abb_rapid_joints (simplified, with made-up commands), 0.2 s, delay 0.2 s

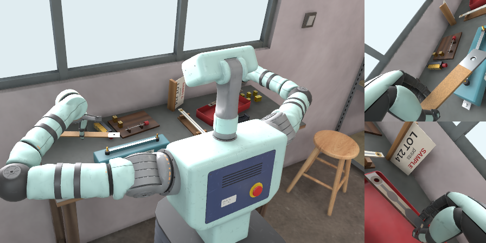R joints 55 79 -45 74 108 -60 8, 594 -466 938, 0 0 -100, 98 22 0, 14, tips 13 26 104, 17 52 106, 4 52 105. L joints 42 87 -18 126 104 -80 52, 451 276 1033, 0 0 -100, -92 40 0, 24, tips 13 -21 104, 18 -57 106, 3 -57 105. Torso joints 228. Base. Camera -552 551 1787, 69 -47 -56, -51 -86 9
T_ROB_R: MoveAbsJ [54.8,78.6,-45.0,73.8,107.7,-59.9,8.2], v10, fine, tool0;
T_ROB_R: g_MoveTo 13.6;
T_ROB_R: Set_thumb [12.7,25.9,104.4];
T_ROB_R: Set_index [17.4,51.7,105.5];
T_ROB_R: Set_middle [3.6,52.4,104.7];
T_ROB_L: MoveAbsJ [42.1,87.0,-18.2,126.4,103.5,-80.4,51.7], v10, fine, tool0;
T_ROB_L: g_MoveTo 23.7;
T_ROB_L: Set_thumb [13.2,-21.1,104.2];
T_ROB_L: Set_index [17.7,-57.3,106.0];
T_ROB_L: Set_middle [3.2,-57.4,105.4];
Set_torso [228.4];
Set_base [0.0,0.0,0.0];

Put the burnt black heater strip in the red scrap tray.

T_ROB_R: MoveAbsJ [51.2,74.9,-45.2,71.2,104.6,-54.7,4.8], v150, fine, tool0;
T_ROB_R: g_MoveTo 0.0;
T_ROB_R: Set_thumb [13.8,38.4,100.7];
T_ROB_R: Set_index [17.5,43.4,102.8];
T_ROB_R: Set_middle [3.7,49.2,103.4];
T_ROB_L: MoveAbsJ [42.1,87.0,-18.2,126.4,103.6,-80.4,51.7], v10, fine, tool0;
T_ROB_L: g_MoveTo 8.7;
T_ROB_L: Set_thumb [14.6,-32.4,101.4];
T_ROB_L: Set_index [17.5,-50.6,104.5];
T_ROB_L: Set_middle [3.4,-53.3,104.1];
Set_base [0.1,-0.1,0.0];
